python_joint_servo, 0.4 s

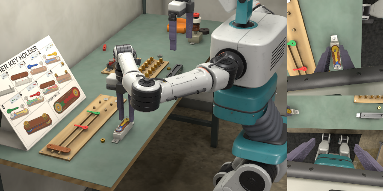R joints 129 9 -84 94 -50 97 -90, 304 27 266, 0 0 -100, 0 -100 0, 128. L joints 100 70 -96 119 -85 92 148, 386 312 48, 0 0 -100, -99 -15 0, 29. Torso joints 302. Base. Camera -460 1591 963, 45 -75 -47, -86 -50 -3
right.servo_j([2.256, 0.153, -1.471, 1.641, -0.874, 1.700, -1.571])
right.gripper.move(0.128)
left.servo_j([1.748, 1.215, -1.671, 2.074, -1.486, 1.601, 2.577])
left.gripper.move(0.029)
torso.move(0.302)
base.move(0.000, 0.000, 0.000)

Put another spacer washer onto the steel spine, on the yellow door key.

left.servo_j([1.765, 1.213, -1.656, 2.070, -1.466, 1.625, 2.577])
